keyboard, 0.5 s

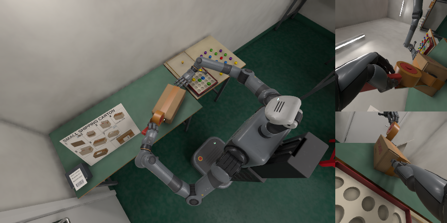R 124 1139 743, -23 96 -18, -76 -29 -58, 28, tips 58 103 74, 33 144 96, 6 152 102, -22 144 97. L -121 945 299, -15 60 78, -50 64 -59, 16, tips 19 -29 124, 25 -63 123, 6 -59 122, -13 -55 117. Base. Camera 1968, -2 92 40, 100 2 0

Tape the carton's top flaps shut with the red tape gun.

R> z3 index 1 2 -5 L> d8 r8 w16 k6 j2 x15
